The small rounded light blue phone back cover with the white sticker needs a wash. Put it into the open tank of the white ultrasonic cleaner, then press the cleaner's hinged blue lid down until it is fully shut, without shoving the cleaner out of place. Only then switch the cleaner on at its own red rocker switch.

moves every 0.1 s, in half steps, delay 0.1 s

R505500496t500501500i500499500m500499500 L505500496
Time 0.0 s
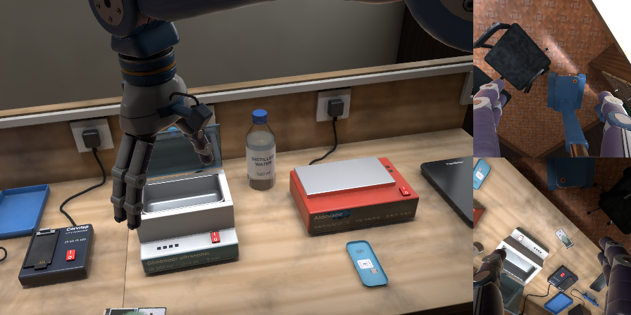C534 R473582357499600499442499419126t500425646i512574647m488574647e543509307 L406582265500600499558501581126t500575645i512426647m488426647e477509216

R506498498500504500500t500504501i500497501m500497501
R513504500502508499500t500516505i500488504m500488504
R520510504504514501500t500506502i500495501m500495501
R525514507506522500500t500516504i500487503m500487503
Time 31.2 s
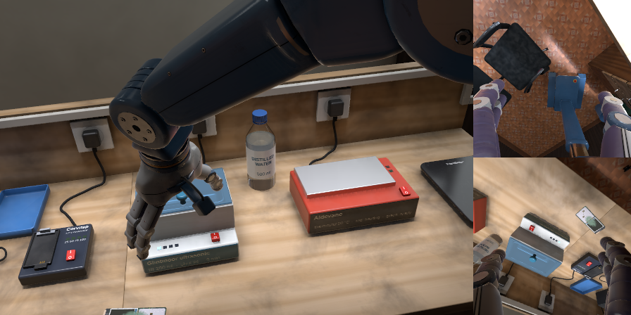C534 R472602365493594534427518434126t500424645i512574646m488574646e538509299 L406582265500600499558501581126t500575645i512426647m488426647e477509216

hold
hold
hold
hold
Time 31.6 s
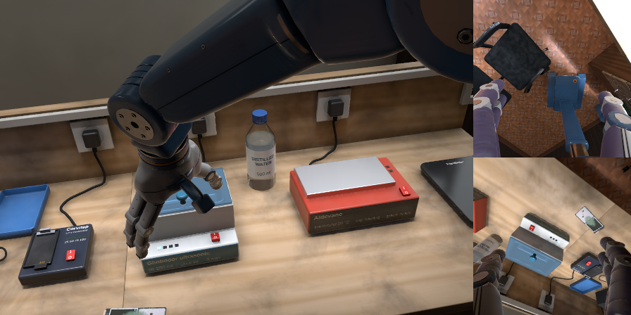C534 R472602365493594533427518434126t500424645i512574646m488574646e538509298 L406582265500600499558501581126t500575645i512426647m488426647e477509216

hold
hold
hold
hold
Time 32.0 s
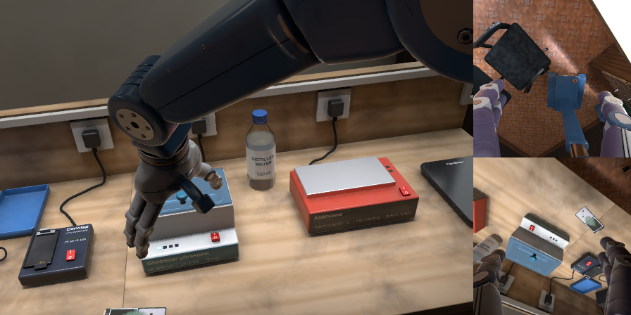C534 R472602365493594533427518434126t500424645i512574646m488574646e538509298 L406582265500600499558501581126t500575645i512426647m488426647e477509216

hold
hold
hold
hold
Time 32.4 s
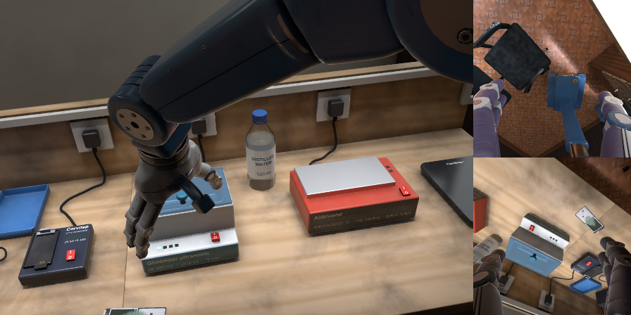C534 R472602365493594533427518434126t500424645i512574646m488574646e538509298 L406582265500600499558501581126t500575645i512426647m488426647e477509216

hold
hold
hold
hold
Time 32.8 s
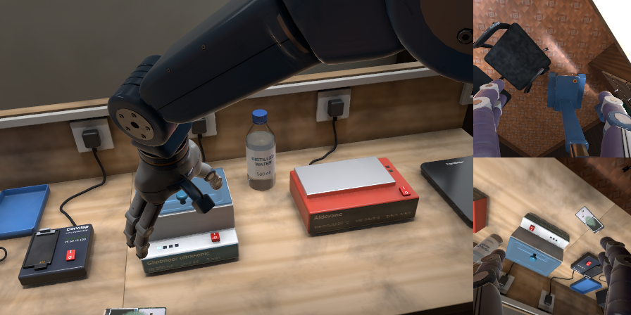C534 R472602365493594533427518434126t500424645i512574646m488574646e538509298 L406582265500600499558501581126t500575645i512426647m488426647e477509216

done
